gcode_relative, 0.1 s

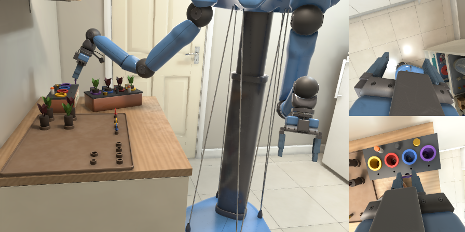R 179 -830 153, 25 -34 -91, -81 -58 -1, 26. L 410 273 77, 37 7 -93, 17 -99 -1, 94. Base. Camera 1378 248 495, -87 -37 -33, -41 91 5

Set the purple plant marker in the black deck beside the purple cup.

T1 G91 G1 X-14.2 Y-14.5 Z-2.4 A0.0 B0.0 C0.0 S22.5
